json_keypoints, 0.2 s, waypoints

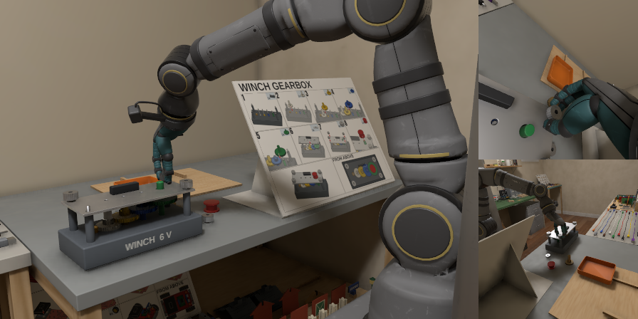R 511 93 98, -2 0 -100, 94 -34 -2, 22, tips 12 22 104, 21 57 105, 5 56 105. Base. Camera -160 508 290, 73 -65 -20, -67 -75 -1
{"arm": {"points": [513.2, 92.0, 218.0, 491.2, 99.8, 98.4, 530.7, 85.4, 97.6], "thumb": [12.4, 21.9, 104.2], "index": [20.6, 57.0, 105.1], "middle": [4.6, 56.1, 105.0]}, "base": [0.0, 0.0, 0.000]}

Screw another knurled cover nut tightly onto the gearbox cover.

{"arm": {"points": [511.5, 91.9, 218.8, 488.2, 87.5, 99.0, 533.3, 95.8, 98.7], "thumb": [11.6, 19.6, 103.9], "index": [20.6, 58.2, 105.2], "middle": [4.7, 59.1, 105.0]}, "base": [-0.1, 0.1, 0.000]}
